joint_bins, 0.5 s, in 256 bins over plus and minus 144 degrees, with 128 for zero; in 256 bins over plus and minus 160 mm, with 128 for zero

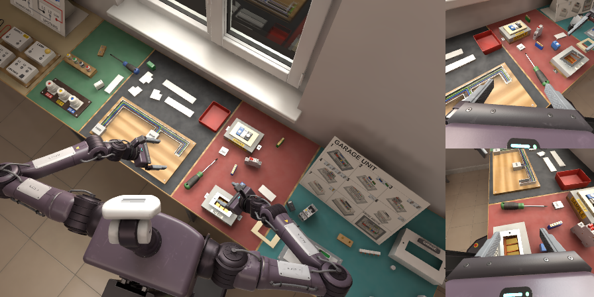R joints 53 82 -90 130 -23 -2 -128, 362 -130 126, 27 67 -70, 93 -37 1, 85. L joints 8 85 -33 129 -31 -2 -115, 419 183 171, 41 -58 -71, -82 -57 0, 110. Torso joints 806. Base. Camera 3 -223 1508, 36 12 -92, 32 -95 1

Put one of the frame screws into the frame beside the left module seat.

131 132 133 128 125 128 138 196 128 128 128 128 128 128 128 255 128 128 128 128
